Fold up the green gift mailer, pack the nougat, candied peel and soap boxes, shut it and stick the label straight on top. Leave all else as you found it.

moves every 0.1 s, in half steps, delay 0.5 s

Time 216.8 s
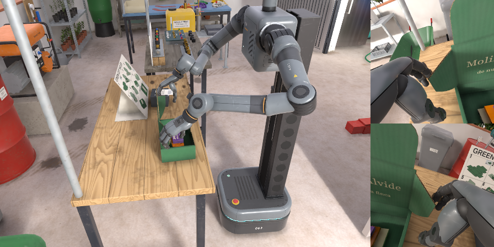C534 R468672568501596472400503508058t517510624i527584624m506584624r484583621e532632662 L479672481492596527592497538058t517490624i527415624m506416624r484416621e593613456

R471504486479502498500 L469502507520500504500
R492500494
hold
L503498500
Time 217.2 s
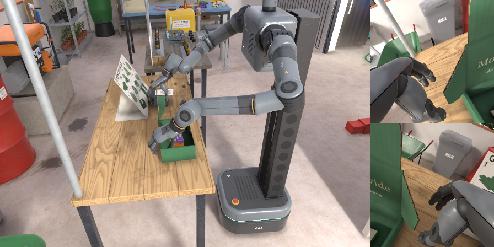C534 R456675571508595471401504487058t517510624i527584624m506584624r484583621e528627664 L469675475499595531598495518057t517490624i527416625m506416624r484416621e581610455

hold
hold
R499502499
hold
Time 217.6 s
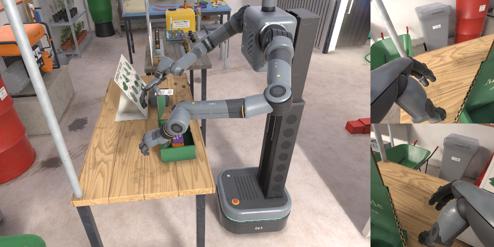C534 R449676567510590457401504484058t517510624i527584624m506584624r484583621e527628661 L461676476498590544599495515057t517490624i527416625m506416624r484416621e575614457

hold
R500500500
hold
hold
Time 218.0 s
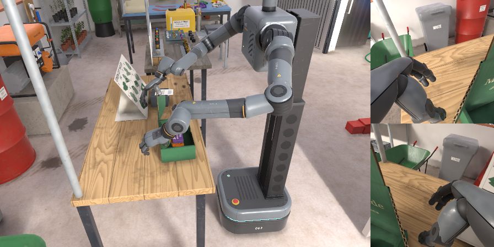C534 R449676567510590457401504485058t517510624i527584624m506584624r484583621e527628661 L461676476497590544599496516057t517490624i527416625m506416624r484416621e575614457

R519500488490500504500e514510509 L508500512507500507500
R539500475480500508500 L519500526514500515500
R545500466479500506500 L526498534515500513500
R541498462481500504500 L525498536514500509500
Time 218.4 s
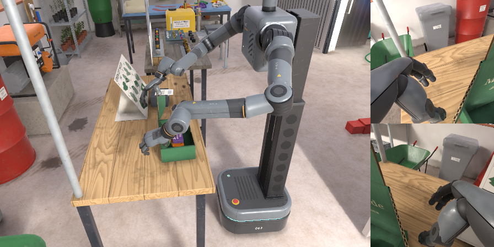C534 R449677567510590457401504485058t517510624i527584624m506584624r484583621e527628661 L461676476497590544599496516057t517490624i527416625m506416624r484416621e575614457

R529500454486500499500 L521502538511500503500
R519504450489498500500 L515504540511500500500
R509502445490498498500 L505502544511500500500
R505502449493500498500t502500500 L498500545510500502500
